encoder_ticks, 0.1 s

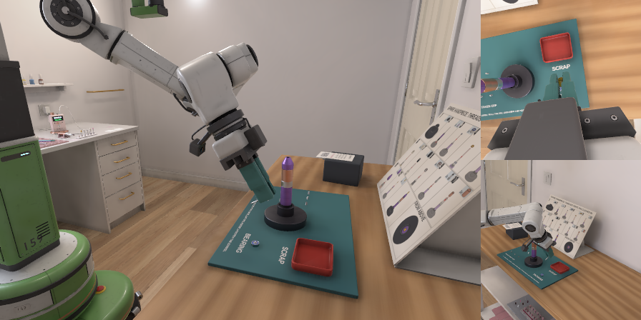R joints -37 55 79 105 -31 -91 -55, 859 -135 137, 51 1 -86, 1 -100 -1, 8. Torso joints 481. Base. Camera 965 -584 340, -31 90 -29, 95 32 0
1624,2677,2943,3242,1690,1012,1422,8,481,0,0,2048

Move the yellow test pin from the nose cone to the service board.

1711,2676,2893,3081,1582,995,1474,0,482,0,0,2048
